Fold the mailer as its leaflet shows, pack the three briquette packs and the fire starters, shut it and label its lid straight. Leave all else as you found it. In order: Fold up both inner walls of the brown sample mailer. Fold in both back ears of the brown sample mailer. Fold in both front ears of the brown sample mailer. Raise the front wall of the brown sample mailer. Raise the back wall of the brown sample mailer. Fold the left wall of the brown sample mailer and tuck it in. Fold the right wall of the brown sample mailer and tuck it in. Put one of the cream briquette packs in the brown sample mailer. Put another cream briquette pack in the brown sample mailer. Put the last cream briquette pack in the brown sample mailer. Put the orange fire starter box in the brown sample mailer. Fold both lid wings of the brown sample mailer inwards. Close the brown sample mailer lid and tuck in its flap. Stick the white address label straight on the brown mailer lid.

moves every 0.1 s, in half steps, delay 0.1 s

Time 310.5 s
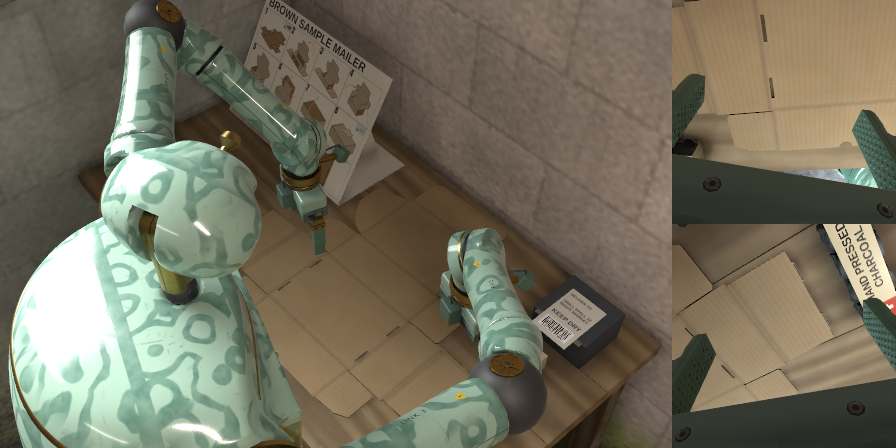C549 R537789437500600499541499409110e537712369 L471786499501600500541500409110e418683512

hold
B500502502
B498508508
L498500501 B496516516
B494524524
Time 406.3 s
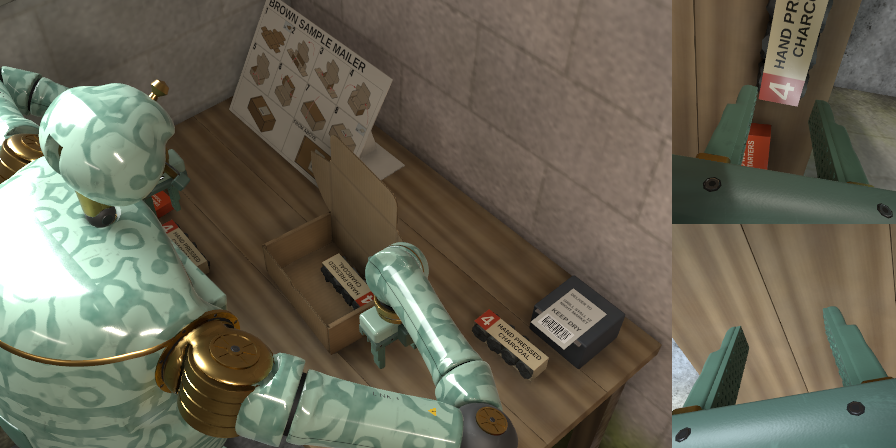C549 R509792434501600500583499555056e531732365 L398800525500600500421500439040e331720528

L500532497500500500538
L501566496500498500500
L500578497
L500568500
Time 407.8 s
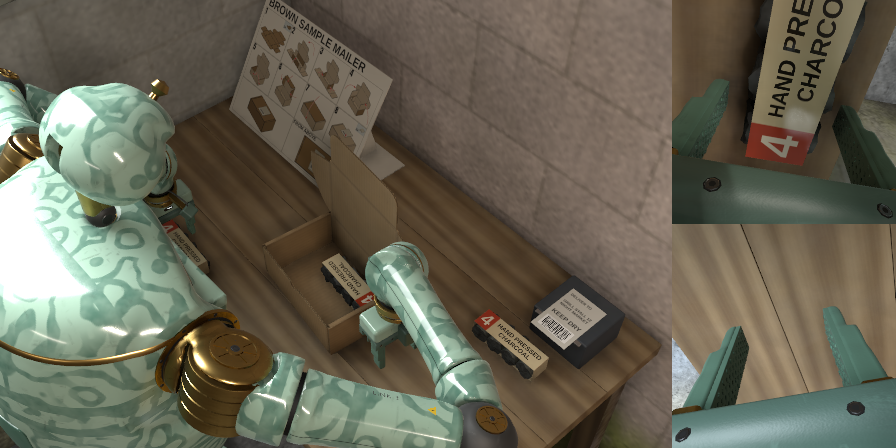C549 R509792434501600500583499555056e531732365 L398820524500600500421500438078e336729530

hold
L500500500500500500460
L500500500500500500460
L500498500500500500460
L499498499500500500460
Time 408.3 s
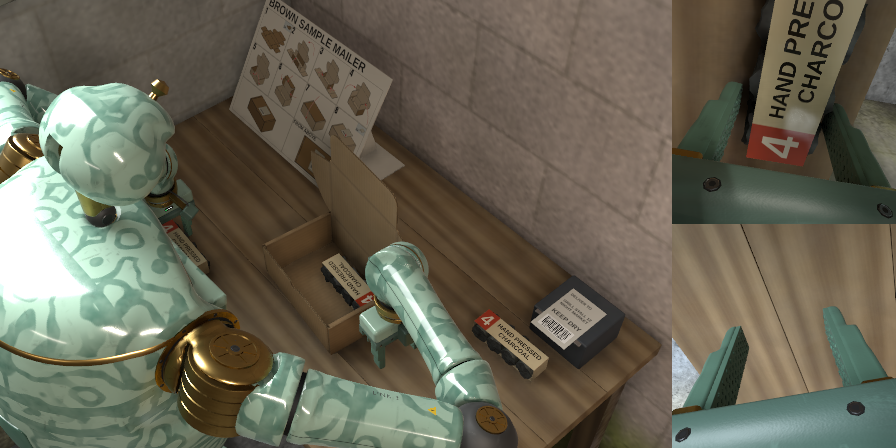C549 R509792434501600500583499555056e531732365 L398820524500600500421500438047e337729530

L499498499500500500490
L500498500500500500490
L500482500500500500490
L500454500
L501424499
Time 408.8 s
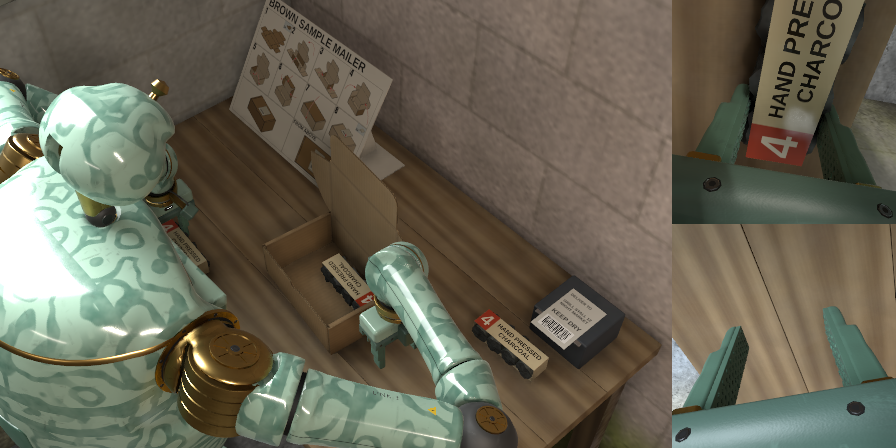C549 R509792434501600500583500555056e531732365 L398819524500600500421500438047e336728530

L506400497
L527400492
L557418482499502501500
L585448472497504503500
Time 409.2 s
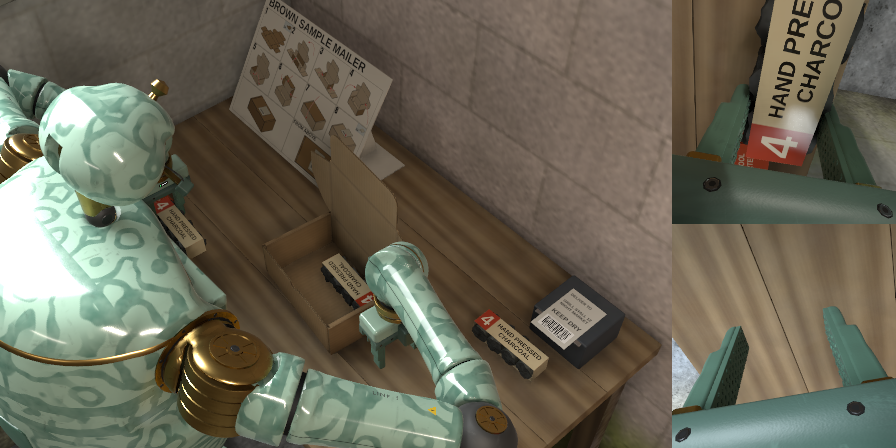C549 R509792434501600500583499555056e531732365 L400801524500600500421500438046e333721529

L605476465499506501500e607538543
L612494464499508501500e622540538
L613498462499508501500
L610498462499506501500
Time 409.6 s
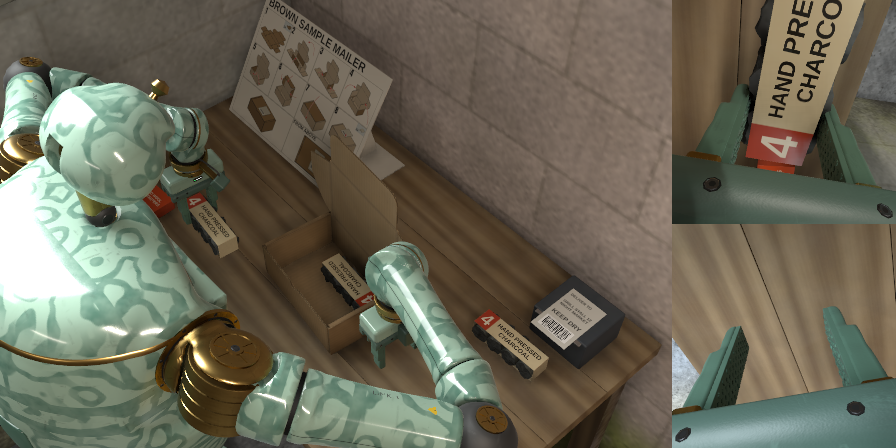C549 R509792434501600500583499555056e531732365 L420794517498600499419498441047e353729537

L609498461500506500500
L610498462500506500500
L610498462500506500500
L602498465497506500500
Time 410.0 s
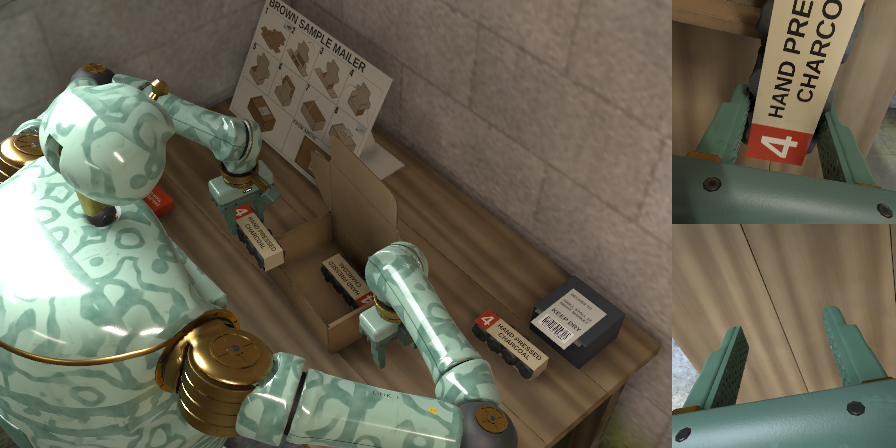C549 R509792434501600500583499555056e531732365 L443794509496600498417496445047e380734539

L589498470499506499500
R499498499 L572498474499504499500
L556498480
L536498487500502500500
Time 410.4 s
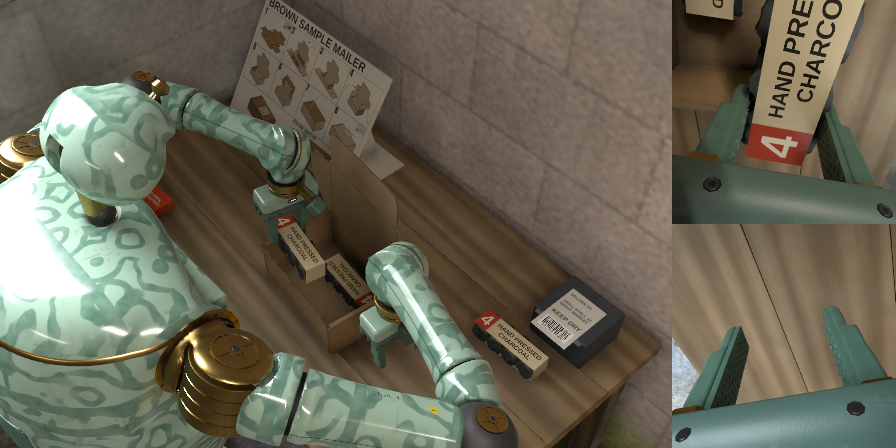C549 R509792434501600500583500555056e531732365 L462794503495600498415494448047e400735534

L515498495
hold
hold
L499500499499500499500
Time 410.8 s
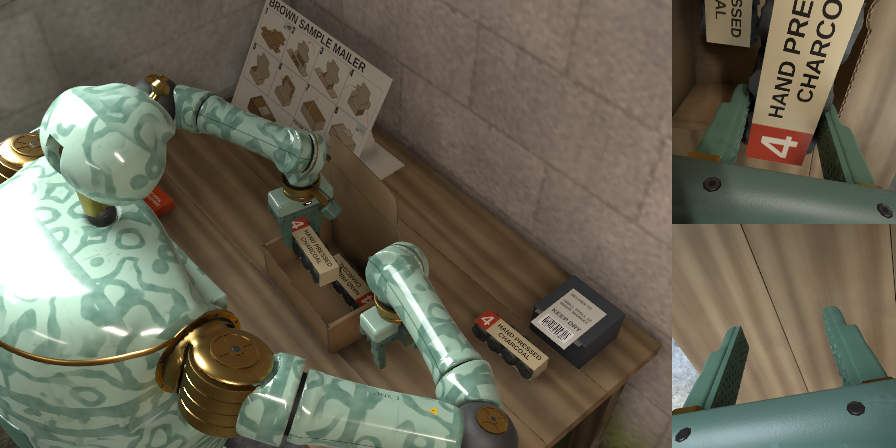C549 R509792434501600500583499555056e531732365 L467794501495600498414494449047e405735532

hold
hold
L499522501
L499548501
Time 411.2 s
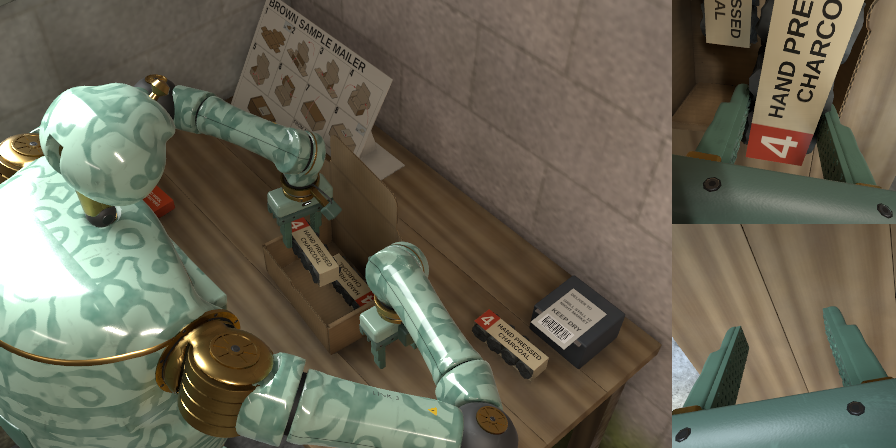C549 R509792434501600500583500555056e531732365 L467794501495600497414494449047e404735532

L499562499
L500562497
L499560499
L499556499
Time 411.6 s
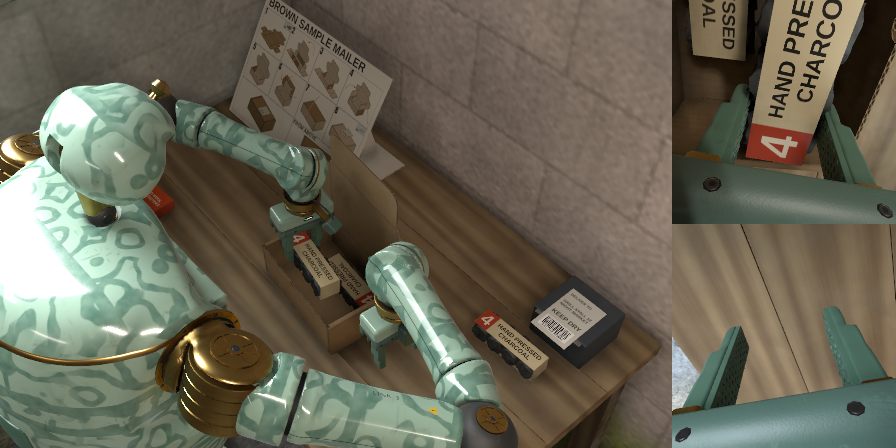C549 R509792434501600500583500555056e531732365 L467804501495600497414494449047e404742530

L499548499
L500538500
L500524500
L499514499
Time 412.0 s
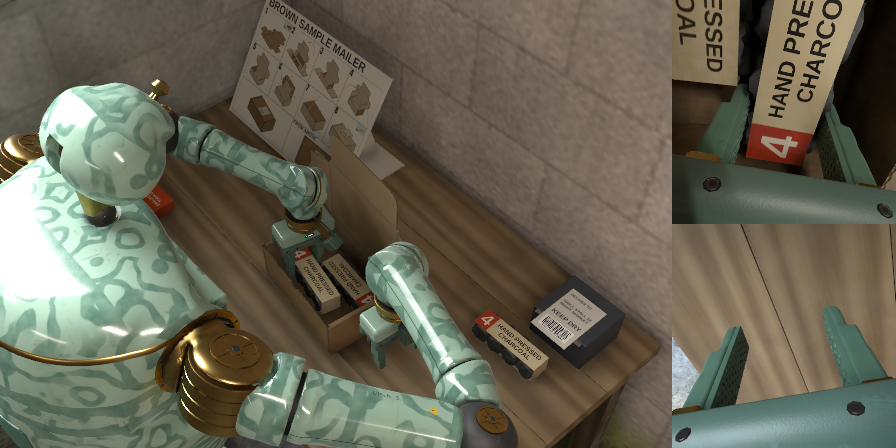C549 R509792434501600500583499555056e531732365 L467817501495600497414494449047e403748527

L499508499
L499506499
hold
hold
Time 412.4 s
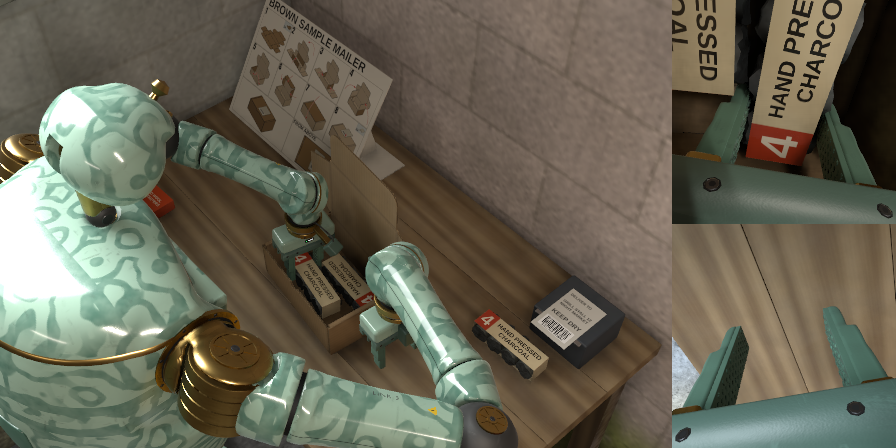C549 R509792434501600500583499555056e531732365 L467819501495600497414494449047e403750526

L500498500
hold
R504500501 L500500500500500500510
R532504510500498500500
R562510521500496500500 L500498500
R588514528500496500500 L500494500
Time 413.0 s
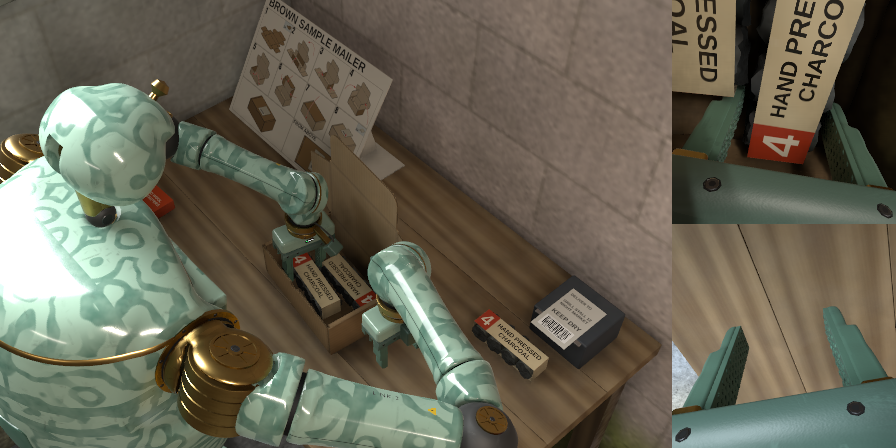C549 R510792434501600500583500555056e531733365 L467819501495600497414494449057e403750526

R599516534500494500500 L500486500
R607516537500494500500 L499456499
R608516536 L497424500
R608514536501496499500 L488400508
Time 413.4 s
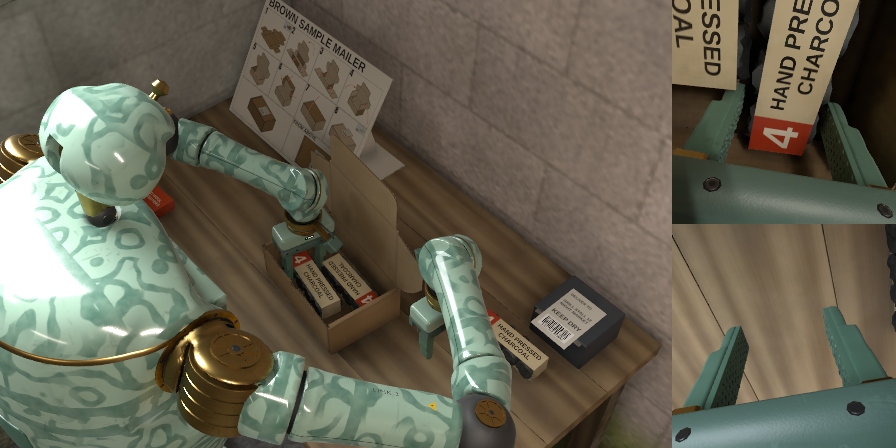C549 R528795440500600500581501559056e531734369 L467817501495600497414494449057e403748527

R608516536501494499500 L474394514501494501500
R599514534500494497500 L452422526501474501500
R588512531501496496500 L431458537500454500500
R572510525503496497500 L412486547500442500500
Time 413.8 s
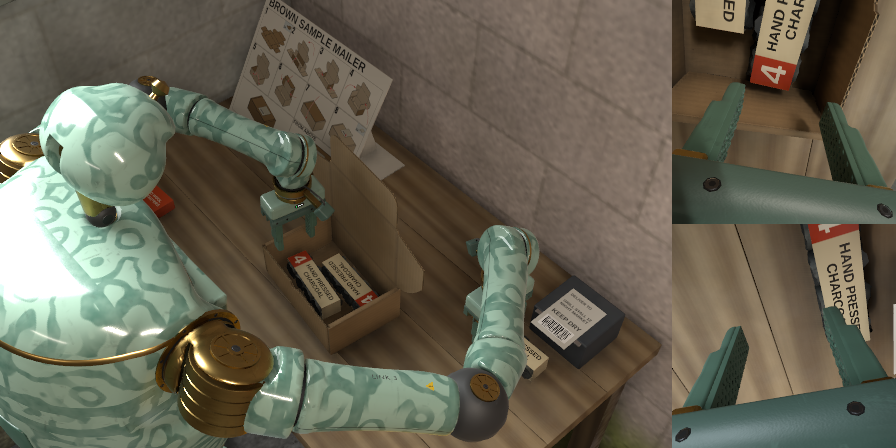C549 R553799449499600499579502562056e530736381 L462796504496600498418496443057e399736534

R552506517 L402502551500440500500
R529502510 L395508553500438500500
R510500504500500497500 L395508553500440500500
L396508554500440500500
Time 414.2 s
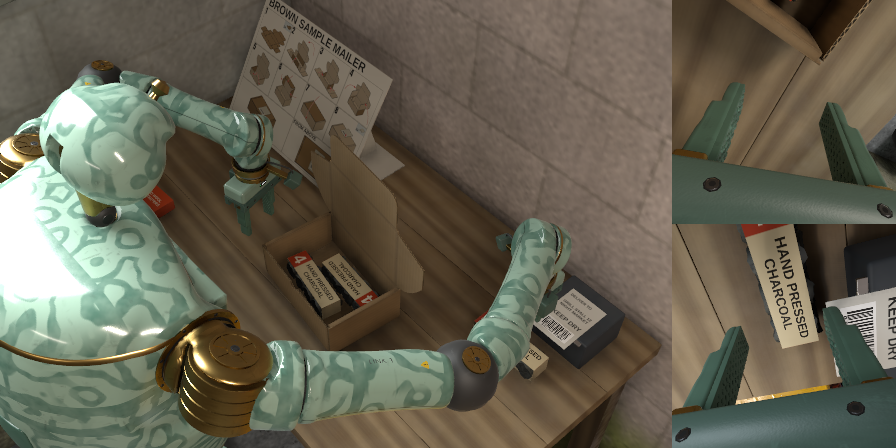C549 R564801453499600500578501563056e528737391 L443795514498600497449496414057e376732540

L396508554501440501500
L396508554501440501500
L396508554501442501500
L398508556501442501500
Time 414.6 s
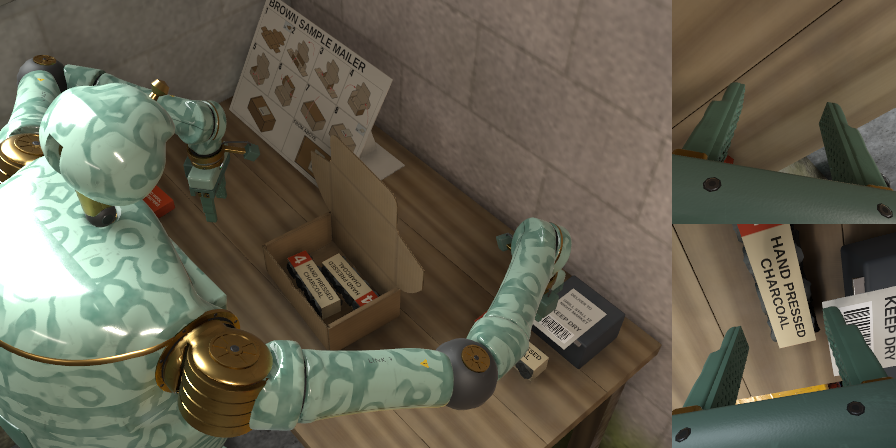C549 R564801453500600500578500563056e528737391 L422797526500600497490497401057e352727537

L398508556501440501500
L396508554501440501500
L399508554501442501500
L403508553501444501500
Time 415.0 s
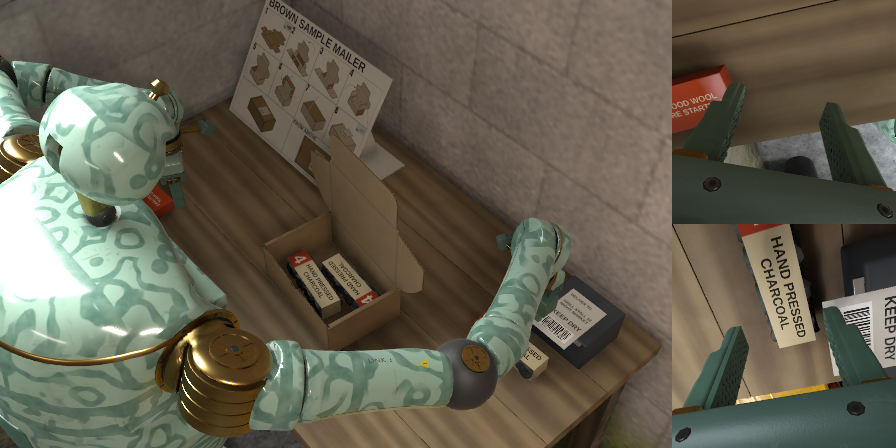C549 R564801453500600500578500563056e528737391 L403799536500600498527498404057e333720530

L413508545501450501500
L428504537501460501500
L446504527501470501500
L472502515501484501500
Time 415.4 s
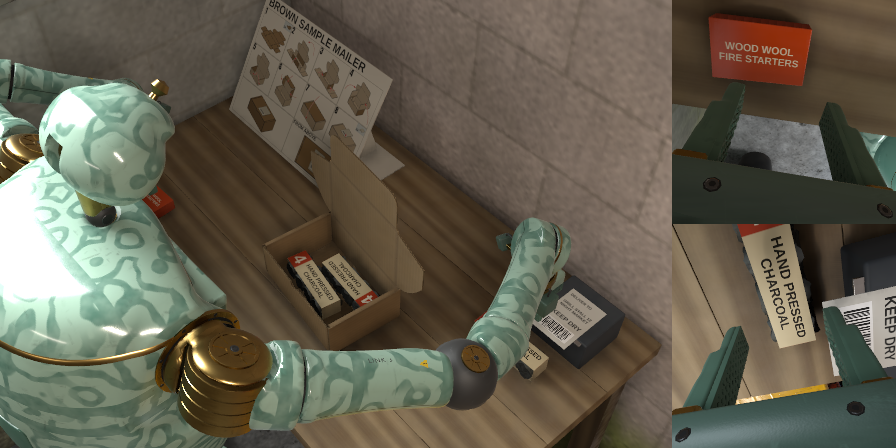C549 R564801453500600500578500563056e528737391 L382800547500600499564499423057e323713523

L490500505
hold
hold
hold
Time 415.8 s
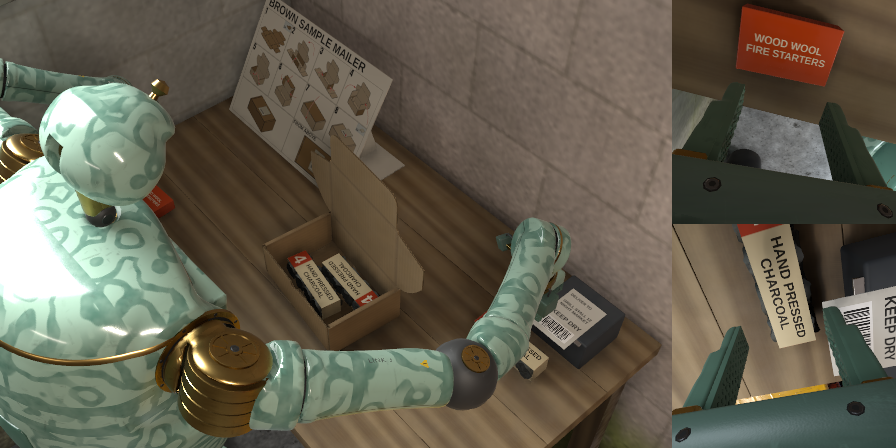C549 R564801453500600500578500563056e528737391 L379801549500600500569500428057e321712521

hold
R480508522500496500511
R464522543500494500500
R465540538500494500500
R481554521 L499500501
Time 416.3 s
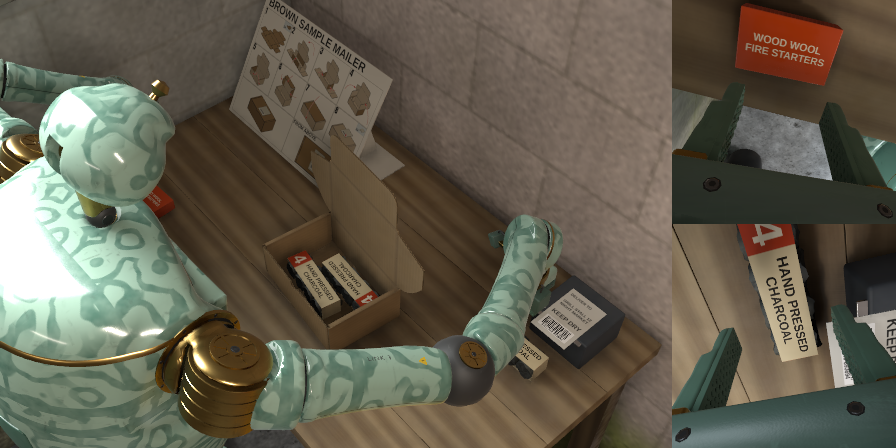C549 R561803457500600500576500565067e527738394 L379801549500600500569500428057e321712521

R493562505
R499562501
R500554500
R499542499
